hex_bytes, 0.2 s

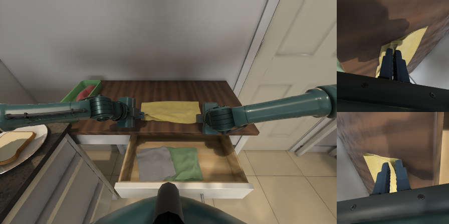R 149 406 412, 1 70 72, 0 72 -70, 12. L -121 402 428, 37 70 61, 1 -66 75, 4. Base. Head 0 42. Camera 1280, 0 67 74, 100 0 0

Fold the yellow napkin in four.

8017F07EB800800800E957FA80E7EC800800800E26800800800800800
